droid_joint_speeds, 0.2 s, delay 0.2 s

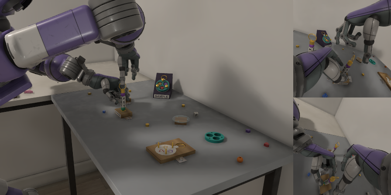R joints 151 36 -112 113 87 -44 34, 511 -8 924, 0 0 -100, 68 74 0, 66, tips 9 -19 120, 19 31 93, 4 93 125, -10 40 66. L joints 84 47 -71 134 14 -56 123, 482 -18 856, 16 -80 -57, -98 -20 0, 20, tips 15 -22 125, 16 -71 125, 6 -43 74, -10 -40 66. Torso joints 302. Base. Camera 98 -922 1214, 45 83 -34, 88 -47 0

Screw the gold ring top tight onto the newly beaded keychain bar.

[0.00, 0.00, 0.00, 0.00, 0.00, 0.00, 0.00, 0.31, 0.000, 0.000, 0.000, 0.000, 0.000, 0.000, 0.000, 0.000, 0.000, 0.000, 0.000, 0.000, 0.00, 0.00, 0.00, 0.00, 0.00, 0.00, 0.00, 0.80, 0.000, -0.011, 0.000, -0.002, 0.008, 0.000, 0.000, 0.000, 0.000, 0.000, 0.000, 0.000, 0.000, 0.000, 0.000, 0.00]
